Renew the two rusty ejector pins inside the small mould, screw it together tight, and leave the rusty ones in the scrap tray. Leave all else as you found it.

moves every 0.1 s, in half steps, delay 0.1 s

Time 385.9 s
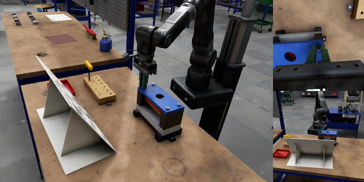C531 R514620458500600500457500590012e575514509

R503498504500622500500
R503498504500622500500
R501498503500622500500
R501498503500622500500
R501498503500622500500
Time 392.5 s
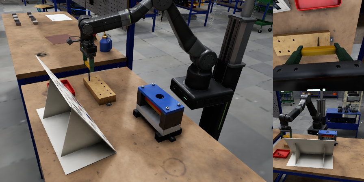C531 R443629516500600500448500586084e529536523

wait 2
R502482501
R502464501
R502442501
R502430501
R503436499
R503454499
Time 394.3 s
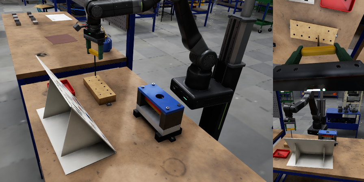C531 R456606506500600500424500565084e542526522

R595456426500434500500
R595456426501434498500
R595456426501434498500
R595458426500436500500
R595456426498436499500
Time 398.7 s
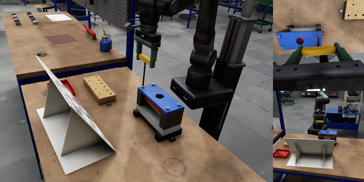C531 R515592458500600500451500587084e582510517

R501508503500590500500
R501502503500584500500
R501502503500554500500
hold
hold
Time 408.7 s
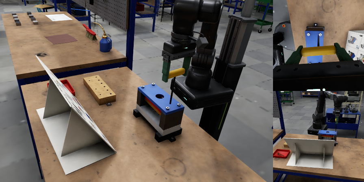C531 R539588420500600500427500432084e586516499

R492504498500436500500
hold
hold
hold
hold
R502506501
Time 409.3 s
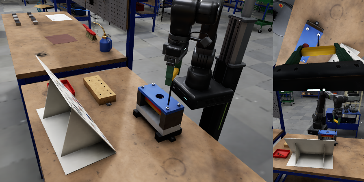C531 R537589419500600500457500410084e585517498

R502516501
R501520503
R501516503498504499500
R501508503498534499500
R501508503500570500500
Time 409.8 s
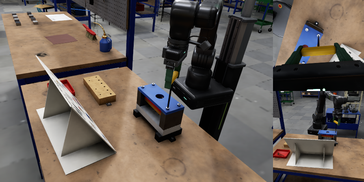C531 R537592419500600500454500411084e585517497

R502508501500586500500
R501508503500590500500
R501508503501590498500
R501508503501590498500
R502508501501590498500
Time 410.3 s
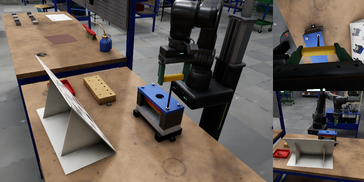C531 R537592419500600500405500470084e585517497

R502508501500590500500
R502508501500590500500
R501508503498590499500
R501508503499590497500
R501508503499590497500
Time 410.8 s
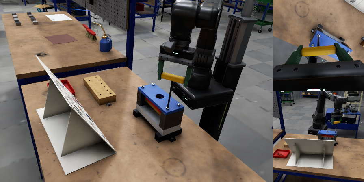C531 R538592419499600500413499549084e585517497

R502508501501590498500
R502508501500590500500
R502506501500590500500
R501502503498582499500
R499502502498552499500
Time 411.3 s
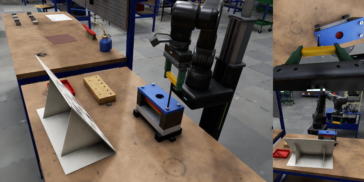C531 R538593419499600501476499597084e585517497

R499502502499522497500
hold
R502502501
R502502501500506500500
R502502501500530500500
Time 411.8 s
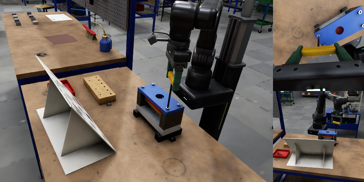C531 R537593419500600500491500600084e585517497

R502502501498556499500
R501502503498570499500
R502502501498572499500
R502502501500574500500
R502502501500574500500
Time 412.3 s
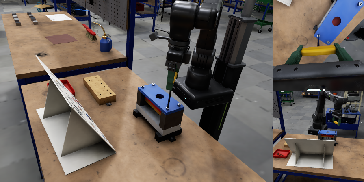C531 R537593419500600500540500592084e585517497

R502502501500576500500
R500502500500576500500
R500502500500576500500
R500502500500574500500
R502502501500552500500
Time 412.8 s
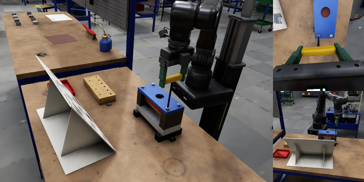C531 R537593419500600500588500548084e584517497

hold
hold
hold
R502502501500498500500
R502500501500484500500
R501486503500474500500
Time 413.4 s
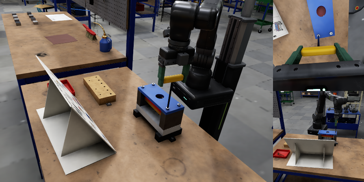C531 R537593419500600500590500544084e585517497

R500472504498468499500
R496468518498448499500
R493478532500426500500
R491490545500406500500
R489496553500396500500
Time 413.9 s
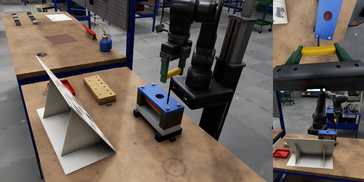C531 R537588422500600500566500576084e585516500

R488498556500390500500
R488498556500388500500
R488498556500388500500
R488498556500390500500
R488498556500390500500
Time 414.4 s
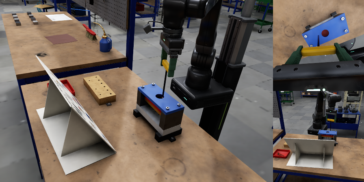C531 R533588437500600500462500593084e587511512

R489498555502388501500
R489498555502388501500
R488498556500388500500
R488498556500390500500
R488498556500390500500
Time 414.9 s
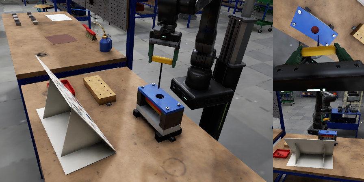C531 R530588451500600500401500516084e589508521

R489498555500388500500
R488498552500392500500
R489502544499408502500
R494506530499430502500
R498504517500460500500
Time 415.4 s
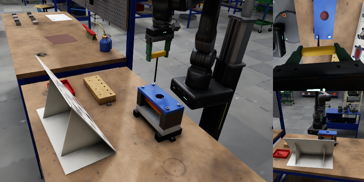C531 R527588464500600500428500431084e591507527

hold
hold
hold
hold
R499508502
R499516502
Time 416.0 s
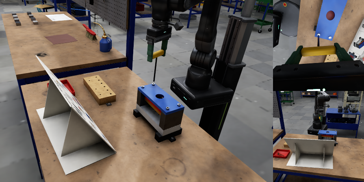C531 R526588465500600500436500423084e591507527

R501520503
R501518503500506500500
R502510501500536500500
R501508503502568501500
R501508503502586501500
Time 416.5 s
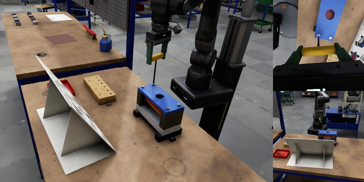C531 R526592465500600499428500430084e590507527

R501508503500590500500
R501508503501590498500
R500508500501590498500
R500508500501590498500
R502508501500590500500
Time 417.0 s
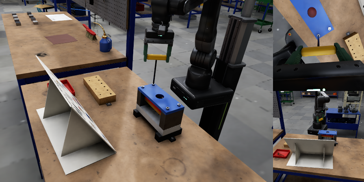C531 R526592465500600500401500511084e590507526

R501502503500590500500
R501502503500590500500
R502502501501590498500
R502502501500590500500
R502502501500588500500
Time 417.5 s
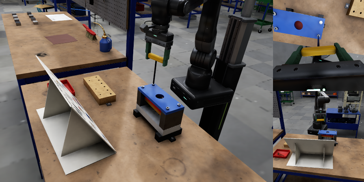C531 R526593465500600500441500580084e590507527

R500502500500588500500
R500502500500590500500
R499502502500584500500
R499502502498554499500
hold
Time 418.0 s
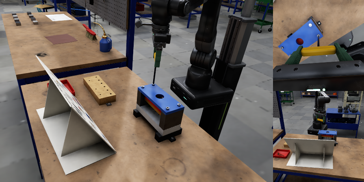C531 R527593465500600500507500600084e590507526

R502502501500506500500
hold
hold
R499502502500530500500
R500502500500558500500
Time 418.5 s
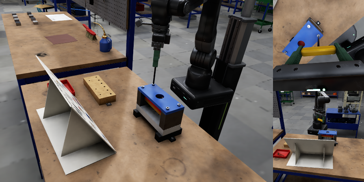C531 R526593465500600500516500599084e590507526

R500502500500570500500
R499502502500572500500
R499502502500574500500
R499502502500574500500
R499502502500574500500
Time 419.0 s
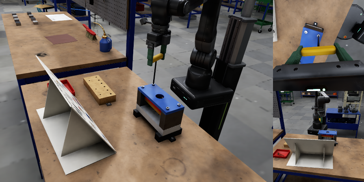C531 R526593465500600500570500572084e590507526

R499502502500576500500
R499502502500576500500
R499502502500572500500
R499502502500550500500
hold
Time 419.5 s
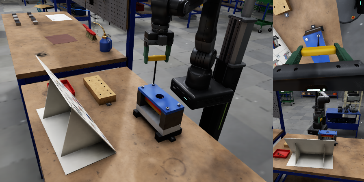C531 R526593465500600500596500526084e590507526

R499502502500514500500
hold
hold
R499502502500498500500
R499498502500486500500
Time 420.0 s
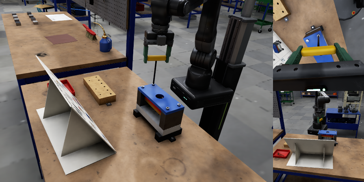C531 R526593465500600500598500520084e590507526

R499482502500482500500
R498462504499482502500
R487452509499480502500
R472460520500474500500
R448484532500466500500
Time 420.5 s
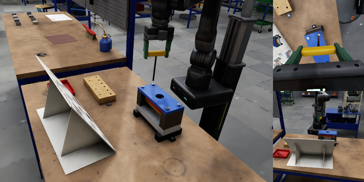C531 R524585466500600500593500536084e590507528

R428506547500458500500
R409520558500448500500
R397526563500442500500
R394530566502440501500
R393530568501440503500
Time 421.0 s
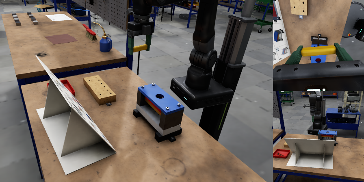C531 R505588478501600499572500569084e582508525

R393530568501438503500
R393530568499438502500
R393530568500438500500
R393528568501438503500
R393528568501440503500
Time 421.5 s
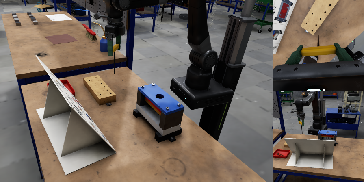C531 R474597497501600500518500598084e558517522

R396528567501440503500
R402528563502442501500
R413528555502446501500
R433538541499454502500
R454548529499462502500
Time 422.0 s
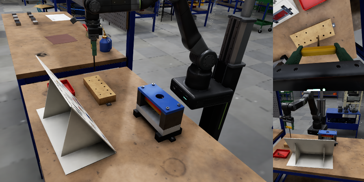C531 R450604512501600500471500596084e540527523

R477546515501472503500
R493536505502480501500
R503520499500490500500
hold
hold
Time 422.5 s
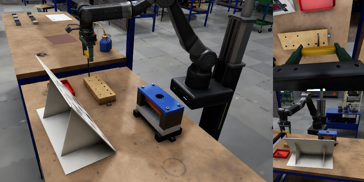C531 R443615516500600500449500586084e533533524

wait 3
R503498499
hold
R503498499
hold
R503498499
hold
R503504499
R502514501
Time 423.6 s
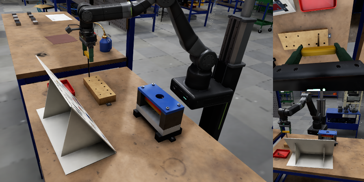C531 R443615516500600500449500586084e533533524

R502520501
R502522501
R504520500
R503516499
R503510499
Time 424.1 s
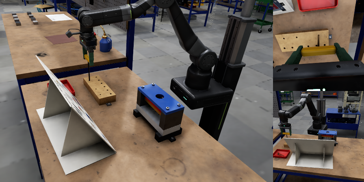C531 R443620516500600500449500586084e532534524

hold
hold
hold
R502508501
R502520501
R502526501
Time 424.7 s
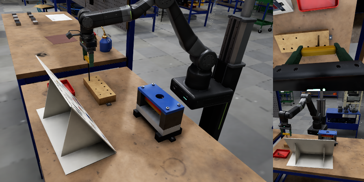C531 R443622516500600500449500586084e531534523

R503526499
R503520499
R502514501500498500520
R504506502
hold
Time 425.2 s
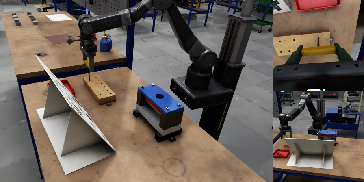C531 R443628516500600500449500586084e529536523

R503498499
hold
hold
hold
R502478501
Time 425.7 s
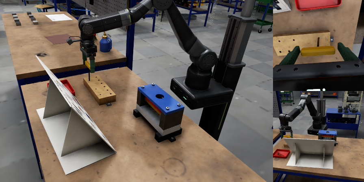C531 R443629516500600500449500586104e529536523

R502456501
R504432500
R510418498
R529422496
R549432495
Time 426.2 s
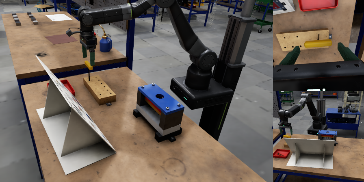C531 R444616516500600500449500586104e533532524

R576442491
R597446488
R610446485
R612444486
R605448487
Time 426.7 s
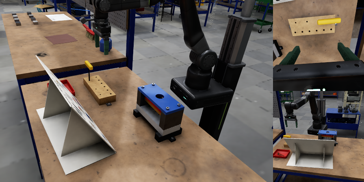C531 R467599513500600500449500586104e559515527

R590456489
R567470491
R543480494
R521490497
R509496500
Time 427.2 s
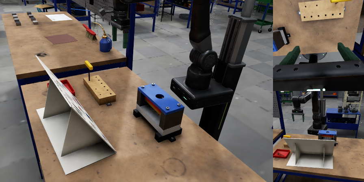C531 R485590510500600500449500586104e573510531

hold
hold
hold
hold
hold
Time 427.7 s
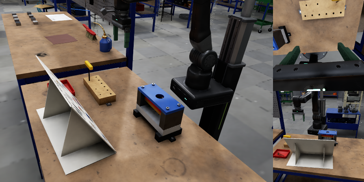C531 R486590510500600500449500586104e573510531

hold
hold
R502498501
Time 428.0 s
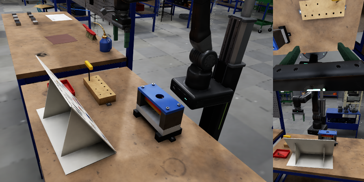C531 R486590510500600500449500586104e573510531

done
